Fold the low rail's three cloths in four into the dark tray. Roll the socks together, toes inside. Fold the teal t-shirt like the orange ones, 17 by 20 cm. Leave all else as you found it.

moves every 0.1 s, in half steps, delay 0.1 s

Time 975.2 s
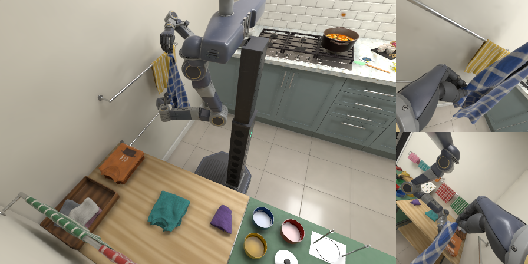C549 R450641534496582442493442419000t511543624i521547624m503551627r487547622l472549609e500670574 L437711509540543581590500456000t514461625i522448626m503450626r487454622l472451610e515685439

L492492483
hold
L501498496
hold
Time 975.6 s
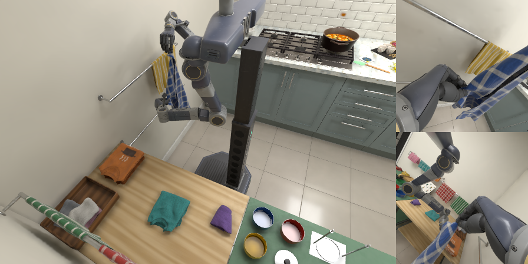C549 R450641534496582442493442419000t511543624i521547624m503551627r487547622l472549609e500670574 L435710507540543581590500456000t514461625i522448626m503450626r487454622l472451610e514685440

hold
hold
hold
hold
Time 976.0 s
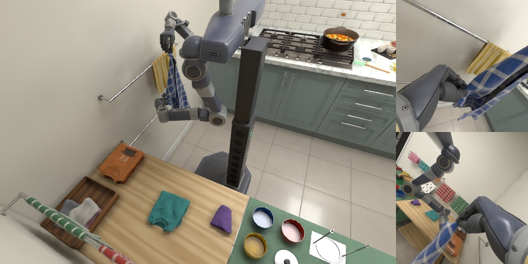C549 R450641534496582442493442419000t511543624i521547624m503551627r487547622l472549609e501670574 L435710507540543581590500456000t514461625i522448626m503450626r487454622l472451610e514685440

hold
hold
hold
R500496498500508502500e512502509 L496486493500500506500
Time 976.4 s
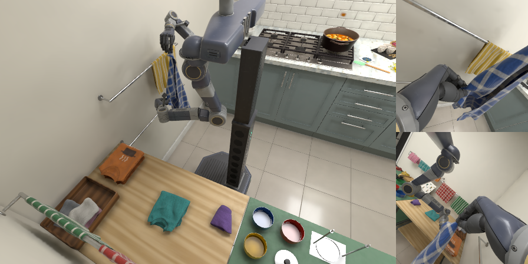C549 R450641534496582442493442419000t511543624i521547624m503551627r487547622l472549609e500670574 L435710507540543581590500456000t514461625i522448626m503450626r487454622l472451610e514685440

R498494500497516503500e525504517 L489474485499500512500
R500494502495520503500e531506516 L488470481498500516500
R500494500496520501500e530506514 L490470481498500516500
R498492500496520501500 L490470481498500516500
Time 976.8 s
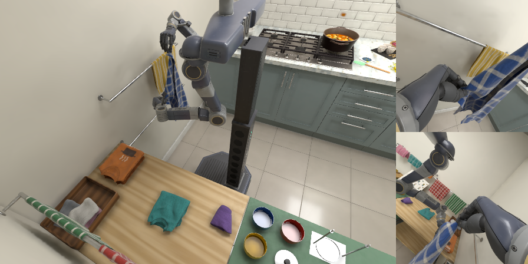C549 R449640535487580442485440421000t511543624i521547624m503551627r487547622l472549609e505671577 L433705504535547581590508456000t514461625i522448626m503450626r487454622l472451610e514685441

R498492500495520503500 L488472481498500516500
R496494499495520503500 L488472481498500516500
R496494499496522501500 L488470481498500516500
R498492500496522501500 L488470481498500516500
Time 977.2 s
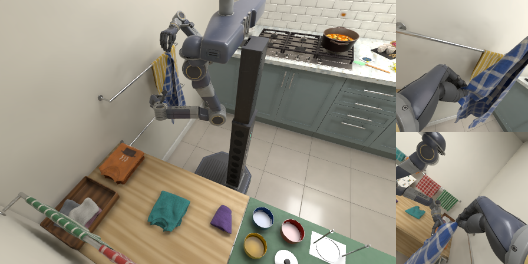C549 R448638535478578442473437427000t512543624i521547625m503551627r487547622l472549609e510673576 L430699500529553580588518456000t514461625i522448626m503450626r487454622l472451610e514686441

R500492500497520503500 L488472482498500516500
R498494500497520503500 L488472482498500516500
R498494500496520501500 L490470481498500516500
R499494498496520501500 L490470481498500516500
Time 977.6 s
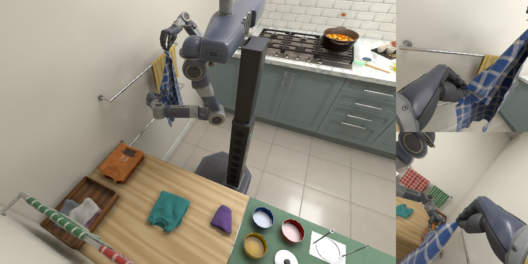C549 R446637535467576444463435434000t512543624i521547625m503551627r487547622l472549609e513677573 L426693496522558579585528456000t514461625i522448626m503450626r487454622l472451610e512686442

R499492498495520503500 L488472482498500516500
R496488501495520505500 L486466484497498518500
R493486502497520505500 L485462486497496518500
R493484502497520505500 L485462486497496520500
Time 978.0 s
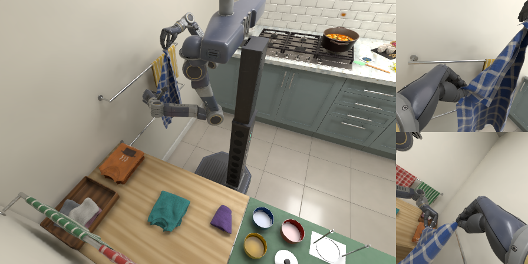C549 R445635535457573447455432442000t512544624i521548625m503551627r487547622l472549609e516679570 L423686492513562578581538456000t514461625i522448626m503450626r487454622l472451610e510687443

R493484502497520505500 L485460486497498522500
R492484500497518505500 L485460486499496520500
R492484500495518505500 L483462485499496520500
R494484500495520505500 L483460485497496520500
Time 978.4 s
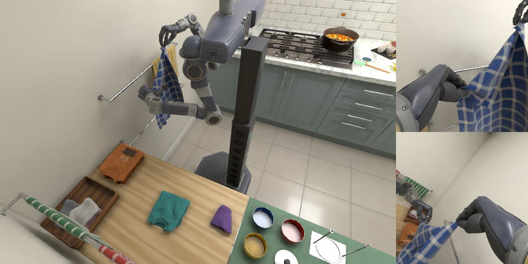C549 R442631536447570452450429451000t512544624i521548625m503551627r487547622l472549609e517681568 L419678489501564576576549457000t514461625i522448626m503450626r487454622l472451610e507687444

R494484500497520505500 L485460488497496520500
R492484500497518505500 L485460488498496522500
R491484502496518507500 L485460486498496522500
R493484502496520507500 L485462486497496520500
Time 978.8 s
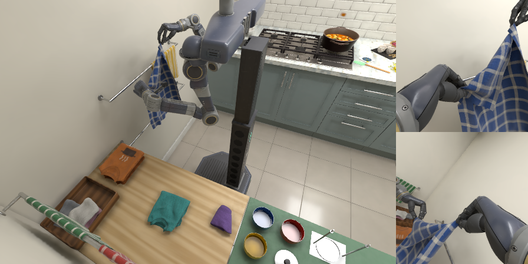C549 R439628537438566458446425462000t512546623i521546624m503552627r487547622l472549609e518682566 L414669486488565575568560458000t514461625i522448626m503450626r487454622l472451610e503688445

R494484500497520505500 L483462487497496520500
R492484500495518505500 L483462487497496520500
R491482502495518505500 L485460486497496520500
R493480502497516505500 L488458491497496518500
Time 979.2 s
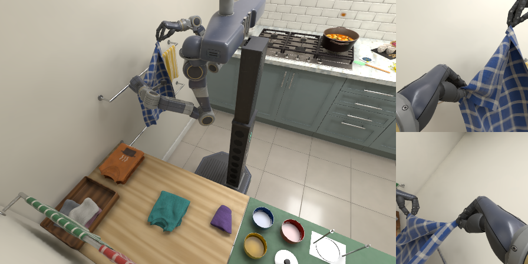C549 R436624538429562466444422473000t512547623i521546624m503552627r487547622l472549609e518683563 L409660483476565572560569458000t514461625i522448626m503450626r487454622l472451610e498689445

R494476500499514506500 L489456495498494514500
R493474502501514504500e483490516 L491456496499492512500
R493474502501512504500 L492456498499490512500
R493474502499512506500 L490454498499490512500
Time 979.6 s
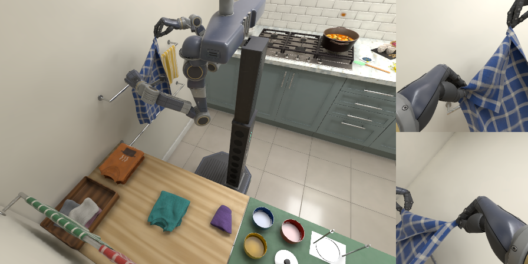C549 R434619539424559474444420479000t512547623i521546624m503552627r487547622l472549609e516682565 L406651482465563570554574460000t514461625i522448626m503450626r487454622l472451610e492690446

R494474500499512506500 L491454496501492513500
R494476500499512504500 L491456496501492513500
R494476500499514504500 L489456495499492512500
R494474500499514506500t506524488 L491454496499492512500
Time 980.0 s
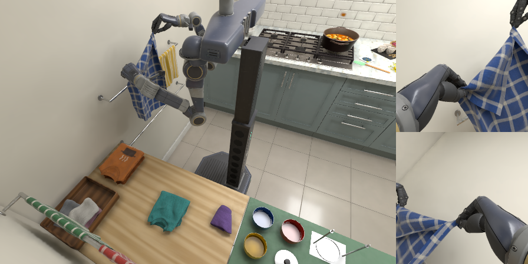C549 R432614540420556480445417485000t512547623i521546624m503552627r487547622l472549609e511679567 L403641481455559567549579463000t514461625i522448626m503450626r487454622l472451610e486690446

R494474500499512506500 L491454496499492512500
R494474500499512504500 L490456498499492512500
R494474500499512504500 L490456498499490512500
R493474502499512506500 L491454496499490512500
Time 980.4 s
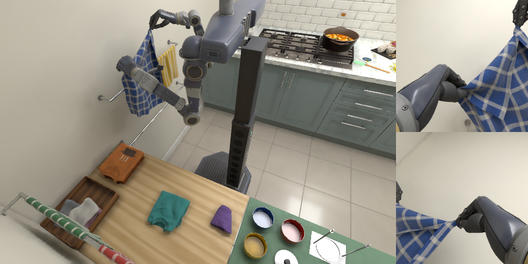C549 R429608540416553488447416491000t512547623i521546624m503552627r487547622l472549609e505676567 L399631480446556563544583465000t514461625i522448626m503450626r487454622l472451610e478689446

R493476502500512506500 L491454496499492512500
R494476500501514504500 L491456496499492512500
R494476500499512504500 L493458496499492512500
R498484500 L497474497
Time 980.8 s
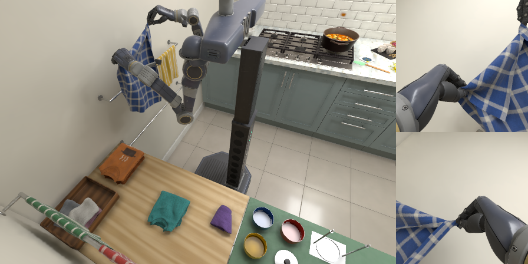C549 R427602541414550496450414497000t512547623i521546624m503552627r487547622l472549609e499673567 L396621479437551558539586467000t514461625i522448626m503450626r487454622l472451610e470687447

R502494500500502502500
hold
hold
hold
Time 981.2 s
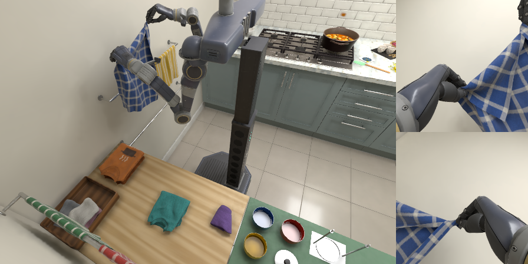C549 R427601541413549497451413498000t512547623i521546624m503552627r487547622l472549609e497672567 L396619479435550558538587467000t514461625i522448626m503450626r487454622l472451610e467686447

hold
hold
hold
R504500501
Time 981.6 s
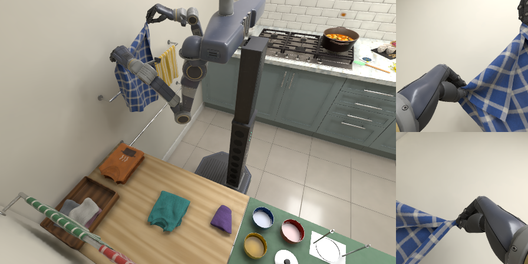C549 R427601541413549497451413498000t512547623i521546624m503552627r487547622l472549609e497672567 L396619479435550558538587467000t514461625i522448626m503450626r487454622l472451610e467686447

hold
hold
R504498499
hold
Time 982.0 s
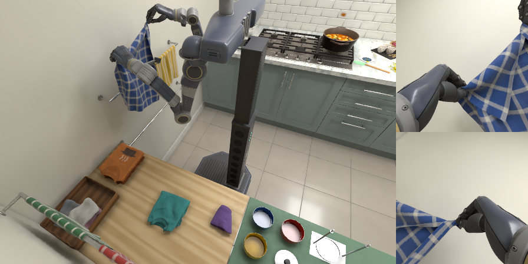C549 R427601541413549497451413498000t512547623i521546624m503552627r487547622l472549609e498672567 L396619479435550558538587467000t514461625i522448626m503450626r487454622l472451610e467686447

hold
hold
hold
hold
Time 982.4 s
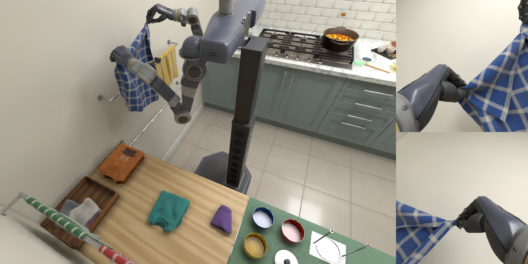C549 R427601541413549497451413498000t512547623i521546624m503552627r487547622l472549609e497672567 L396619479435550558538587467000t514461625i522448626m503450626r487454622l472451610e467686447

hold
hold
hold
hold
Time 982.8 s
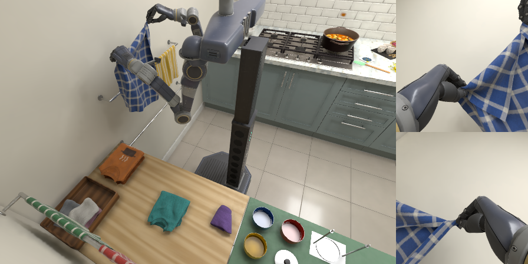C549 R427601541413549497451413498000t512547623i521546624m503552627r487547622l472549609e497672567 L396619479435550558538587467000t514461625i522448626m503450626r487454622l472451610e467686447

hold
hold
hold
hold
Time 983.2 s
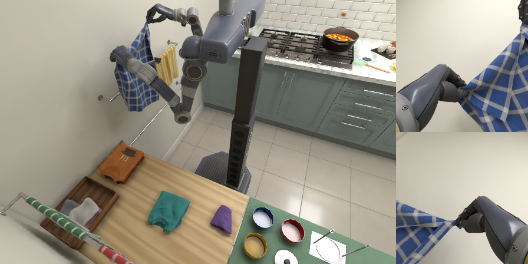C549 R427601541413549497451413498000t512547623i521546624m503552627r487547622l472549609e497672567 L396619479435550558538587467000t514461625i522448626m503450626r487454622l472451610e467686447

hold
hold
hold
hold
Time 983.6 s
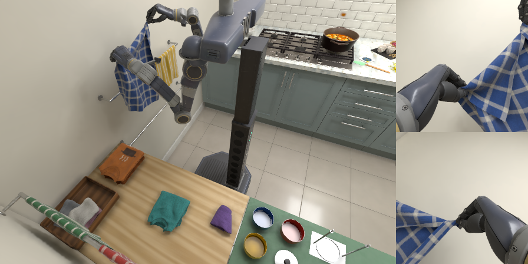C549 R427601541413549497451413498000t512547623i521546624m503552627r487547622l472549609e497672567 L396619479435550558538587467000t514461625i522448626m503450626r487454622l472451610e467686447

hold
hold
hold
hold
hold
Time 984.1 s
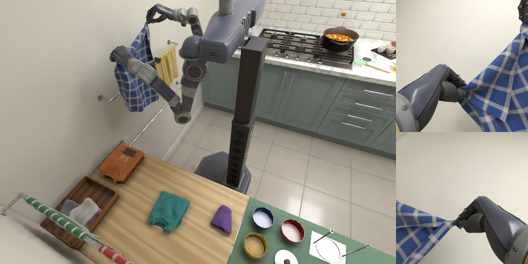C549 R427601541413549497451413498000t512547623i521546624m503552627r487547622l472549609e497672567 L396619479435550558538587467000t514461625i522448626m503450626r487454622l472451610e467686447

hold
hold
hold
hold
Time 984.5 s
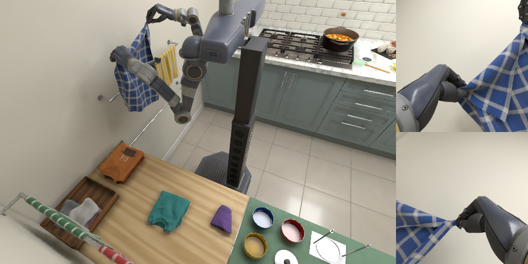C549 R427601541413549497451413498000t512547623i521546624m503552627r487547622l472549609e497672567 L396619479435550558538587467000t514461625i522448626m503450626r487454622l472451610e467686447

hold
hold
hold
hold
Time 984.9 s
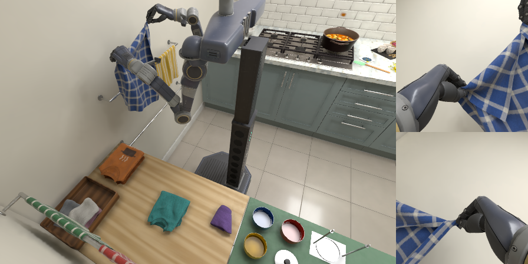C549 R427601541413549497451413498000t512547623i521546624m503552627r487547622l472549609e497672567 L396619479435550558538587467000t514461625i522448626m503450626r487454622l472451610e467686447

hold
hold
hold
hold
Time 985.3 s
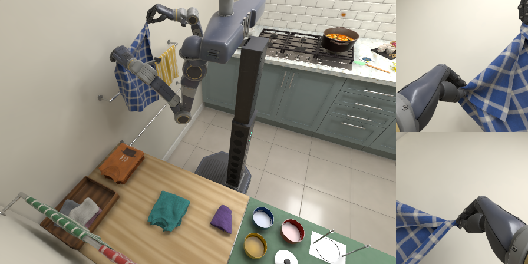C549 R427601541413549497451413498000t512547623i521546624m503552627r487547622l472549609e497672567 L396619479435550558538587467000t514461625i522448626m503450626r487454622l472451610e467686447

hold
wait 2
R498482501500502494500 L500486502497498497500
R493466502501504490500 L495474505495498495500
R489460503501504490500 L490470506493500494500
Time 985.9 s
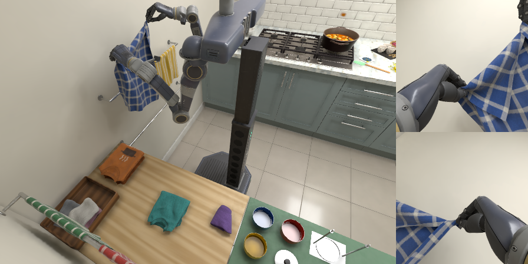C549 R426599541415552498448415498000t512547623i521546624m503552627r487547622l472549609e495669568 L395617479436552556539586466000t514461625i522448626m503450626r487454622l472451610e464685448

R489460503499504487500 L490472506493500494500
R491460502499504487500 L493470504493500494500
R493458502501502490500 L497470503493500494500
R493458502501502490500 L497470505495500495500
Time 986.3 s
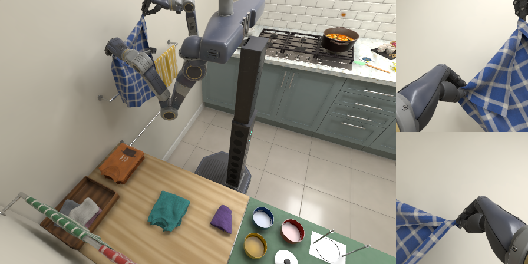C549 R423591542420560500440420500000t512547623i521546624m503552627r487547622l472549609e482655571 L393611481439558554543582462000t514461625i522448626m503450626r487454622l472451610e450678448

R493460502499504489500e470436511 L495470505495500495500
R491460502499504489500 L495470505493500494500
R491460504501504490500m502487493 L492472506493500494500
R491460504501502488500 L492472506494500492500
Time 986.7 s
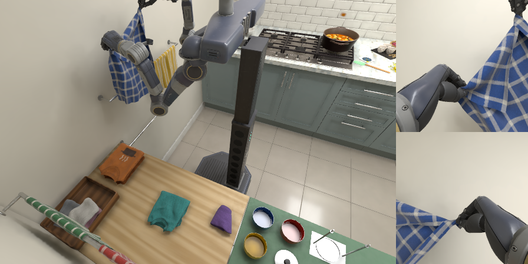C549 R421582543425566502434425502000t512547623i521546624m503553628r487547622l472549609e475640573 L391605482441563551547578458000t514461625i522448626m503450626r487454622l472451610e439670448

R493460504499504487500 L495470505494498492500
R495458505498504491500 L495468505493498494500
R495458503500502492500 L495464505493500494500
R493458504500502492500 L494462507495500495500
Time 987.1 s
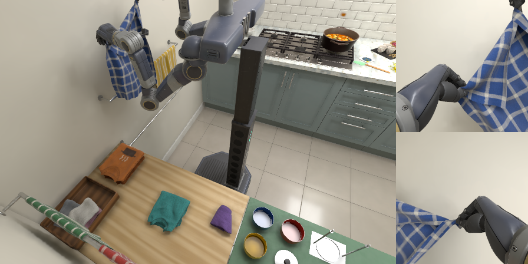C549 R418573544431572503428431504000t512548623i521545624m502553628r487547622l472549609e471626572 L388599483445569547552573455000t514461625i522448626m503450626r487454622l472451610e430660448

R492456506500504492500 L492464506495500495500
R492456506500504492500 L492464506494500492500
R493458504500504494500 L495464505494500492500
R493458504498504493500 L495464505493500494500
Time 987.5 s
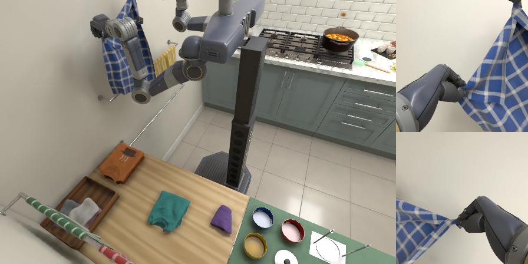C549 R416564545437577505423437505000t512548623i521545624m502553628r487547622l472549609e469614571 L386591484449574544556567452000t514461625i522448626m503450626r487454622l472451610e423648449

R495456505498502491500 L494464507493500494500
R495456505500502492500 L494464507493500494500
R495458505500504492500 L494464507494500492500
R492458506500504492500 L492464506494500492500e486450488
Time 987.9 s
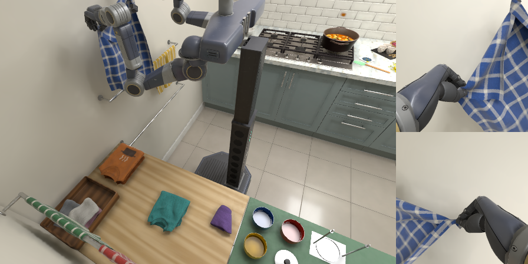C549 R414555546442581505419442507000t512548623i521545624m502553628r487547622l472549609e469602568 L384584485453579540559561448000t514461625i522448626m503450626r487454622l472451610e418636449

R494460507500504494500 L495466505495500495500e489454477
R500474502 L498478501497500497500e494474482
R502492500500500500500 L502492500e498494491
R504498501 Le500502500
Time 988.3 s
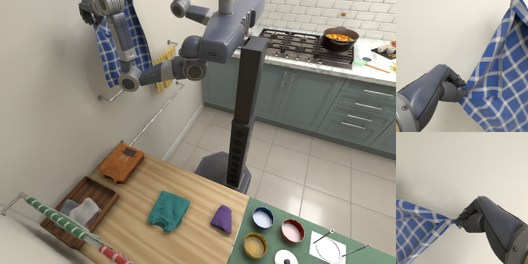C549 R412549547446584506417446509000t512548623i521545624m502553628r487547622l472549609e470592566 L382578486457582537562557446000t514461625i522448626m503450626r487454622l472451610e416627445

hold
hold
hold
hold
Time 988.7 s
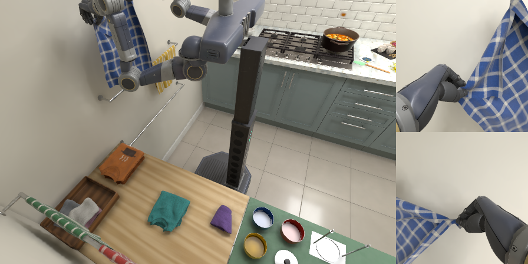C549 R412549547446584506417446509000t512548623i521545624m502553628r487547622l472549609e470592566 L382578486457582537562557446000t514461625i522448626m503450626r487454622l472451610e415627445

hold
hold
R504500501
hold
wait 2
